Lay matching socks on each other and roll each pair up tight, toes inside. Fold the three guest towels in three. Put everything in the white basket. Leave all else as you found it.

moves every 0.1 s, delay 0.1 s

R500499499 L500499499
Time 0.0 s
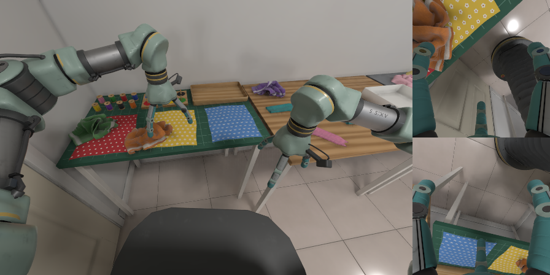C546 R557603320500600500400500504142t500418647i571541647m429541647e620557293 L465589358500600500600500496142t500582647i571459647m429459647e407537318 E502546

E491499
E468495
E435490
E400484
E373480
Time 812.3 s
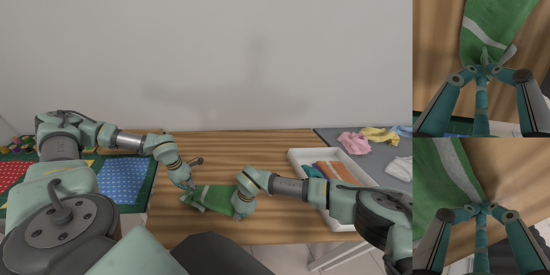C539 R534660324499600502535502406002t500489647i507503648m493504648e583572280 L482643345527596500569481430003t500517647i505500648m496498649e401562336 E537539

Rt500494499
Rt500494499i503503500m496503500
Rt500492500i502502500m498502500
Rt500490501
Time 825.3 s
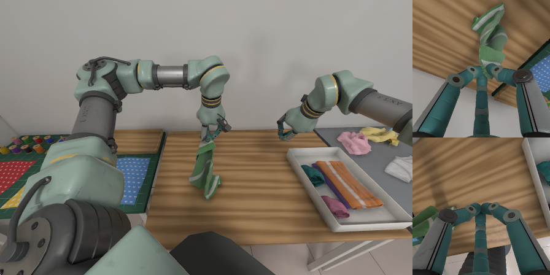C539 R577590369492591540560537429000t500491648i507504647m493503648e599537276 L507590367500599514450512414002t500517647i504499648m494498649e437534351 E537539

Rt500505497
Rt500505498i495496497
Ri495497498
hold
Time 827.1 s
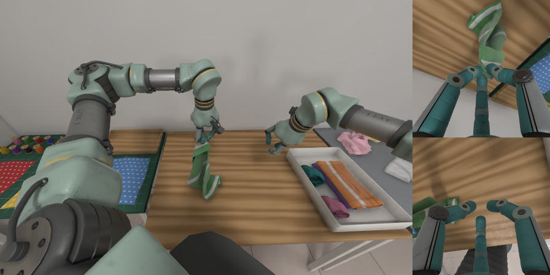C539 R566600363487591538563538432021t500482646i516509646m483509647e602541275 L501593366501599514451512414002t500517647i504499648m494498649e432536350 E537539

R475520485500495502500 L489504498
R475520485500496502500 L489504498
R475520486499496502500 L489504498500499499500
R475520486499496502500 L489505498500499499500
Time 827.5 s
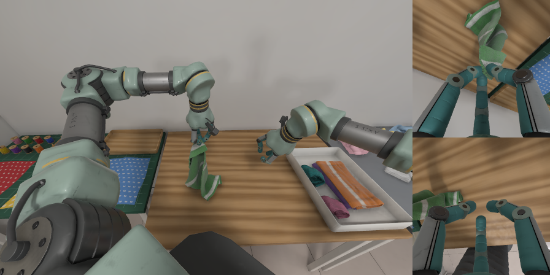C539 R556607356484591538565539434020t500482646i516509646m484509647e599546272 L496595365503599514450513414002t500517647i504499648m494498649e425538349 E537539

R475520487499495502500 L489505498
R474520487499495502500 L489505498500499499500
R475520487499495501500 L489505498500499498500
R474520487499495501500 L489505497
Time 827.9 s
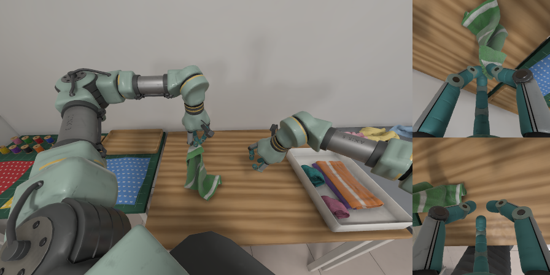C539 R548614352481591536567539437020t500482646i516509646m484509647e598550272 L492597365504599513451514414002t500517647i504499648m494498649e421540348 E537539

R475520488499495501500 L489505497499500498500
R474519488499495501500 L490505497499500498500
R474520488498494502500 L490505498499500498500
R474520488498494502500 L490505497499499498500
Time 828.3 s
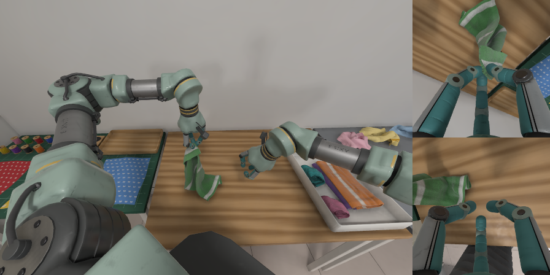C539 R540620349478592534570539440020t500482646i515509646m484509647e596554274 L489599365506599513452514413002t500517647i504499648m494498649e417542346 E537539

R474520488499494501500 L490506497
R473520488499495501500 L490506497499499498500
R473519489499495501500 L490507497
R473519490498495501500 L490506497500499498500
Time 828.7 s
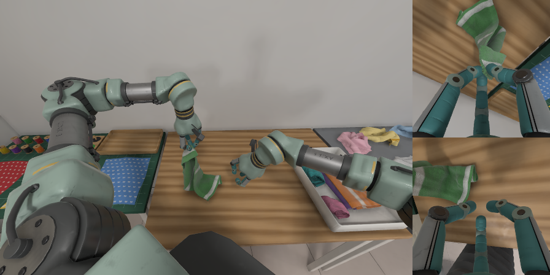C539 R532627346475592531573539444020t500482646i515509646m484509647e593558276 L486601365508599512453514413002t500517647i504499648m494498649e413544344 E537539

R473520491498495502500 L490506497500499498500
R473520492499494501500 L490507497499499498500
R474521492499495502500 L490507497499499498500
R473520493499494501500 L490507496499500498500
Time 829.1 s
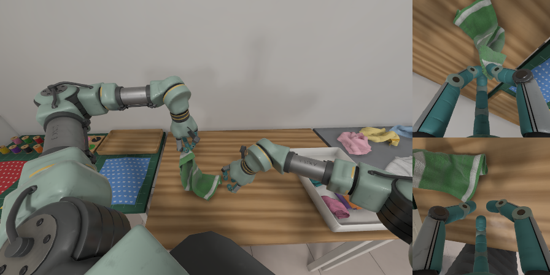C539 R523634344472592527576539447020t500482646i515509646m484509647e589563278 L483604364510599511454514412002t500517647i504499648m494498649e409547342 E537539

R474520494498495501500 L490507496499500498500
R473520495498495501500 L490507496500500498500
R474521496498496500500 L490508496500500498500
R474521496499496500500 L490508496500500498500
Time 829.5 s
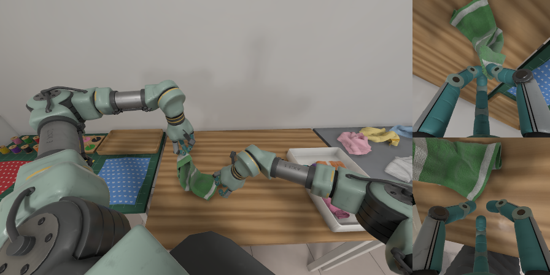C539 R515640343469592524578539451020t500482646i515509646m484509647e583568281 L480607364512599510455514412002t500517647i504499648m494498649e405549340 E537539

R475520497499496500500 L491508496
R477519497499496500500 L491508496499500499500
R481515498499497500500 L493506496499500499500
R485512497499497500500 L494505497
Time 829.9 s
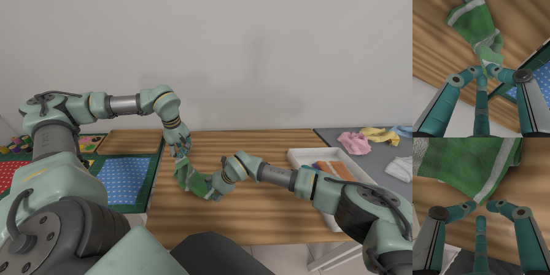C539 R508647342468593521580538453020t500482646i515509646m484509647e577573283 L477610363514599510455515412002t500517647i504499648m494498649e402551337 E537539

R490507498
hold
hold
hold
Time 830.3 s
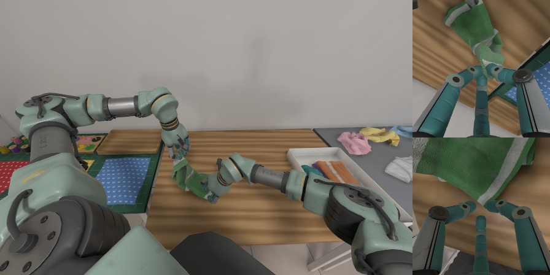C539 R504650342468593520581537455020t500482646i515509646m484509647e573575284 L476611363514599509455514412002t500517647i504499648m494498649e401551336 E537539

hold
Rt500492500i495497500m505498500
Rt500491500
Rt500491500m505497500
Rt500489501
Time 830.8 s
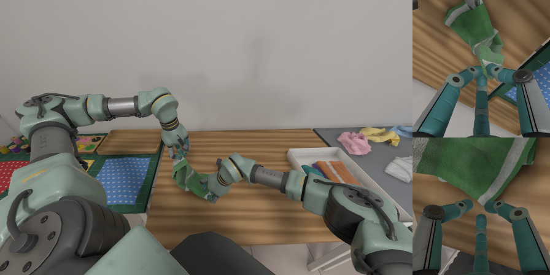C539 R504650342468593520581538455020t500475647i512507647m488507647e572575284 L476611363514599509455514412002t500517647i504499648m494498649e401551336 E537539

Rt500488501
Rt500488500
Rt500489500
Rt500489499
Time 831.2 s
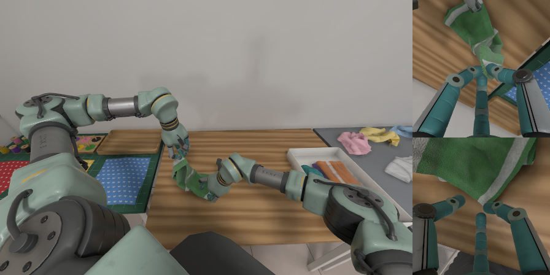C539 R504650342468593520581538455026t500462647i511506646m490506647e572575284 L476611363514599509455514412002t500517647i504499648m494498649e401551336 E537539

Rt500491499
hold
hold
Rt500499500
hold
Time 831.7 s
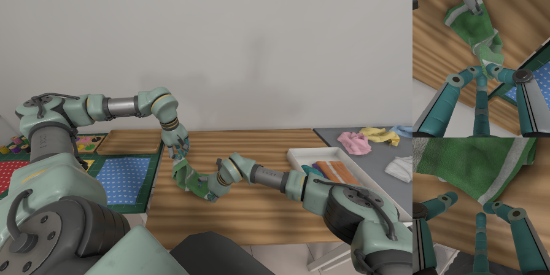C539 R504650342468593520581538455033t500451646i511506646m490506647e573575284 L476611363514599509455514412002t500517647i504499648m494498649e401551336 E537539

hold
R500499499
R499500500
R498502501
R498503502
R498504503
R498504504
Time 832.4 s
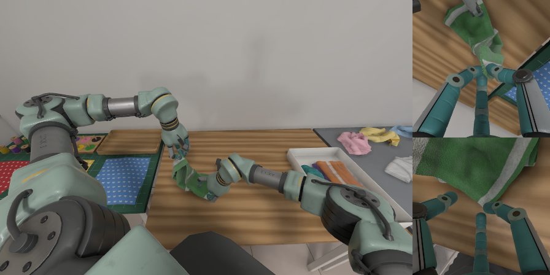C539 R504651343468593520581538455033t500451646i511506646m490506647e572576284 L476611363514599509455514412002t500517647i504499648m494498649e401551336 E537539

R498504503
R498505503
R497505502
R497505502
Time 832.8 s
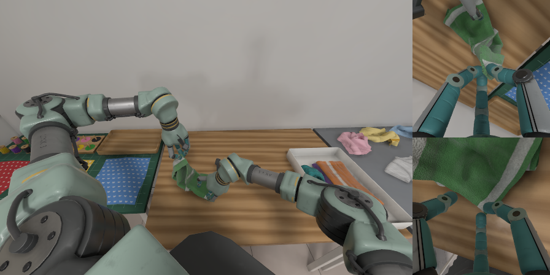C539 R503653344468593520581538455033t500451646i511506646m490506647e570577284 L476611363514599509455514412002t500517647i504499648m494498649e401551336 E537539

R498505502
R499506501
R499506501
R499506500
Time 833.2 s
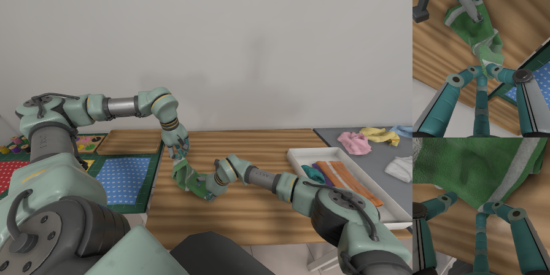C539 R503655345468593520581538455033t500451646i511506646m490506647e568579284 L476611363514599509455514412002t500517647i504499648m494498649e401551336 E537539

R499506500
R499507499
R499507499
R499507499
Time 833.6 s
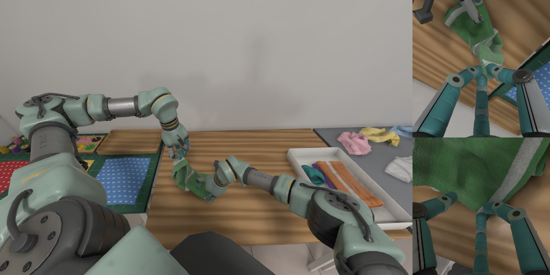C539 R502657346468593520581538455033t500451646i511506646m490506647e566580284 L476611363514599509455514412002t500517647i504499648m494498649e401551336 E537539

R500506499
R500506499
R500505499
R500504498
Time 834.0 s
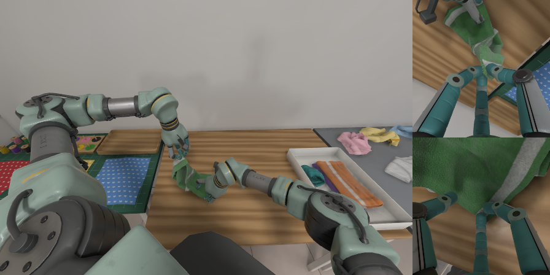C539 R502660346468593520581538455033t500451646i510506646m490506647e565582284 L476611363514599509455514412002t500517647i504499648m494498649e401551336 E537539

R500503498
R500498498
hold
R500498499
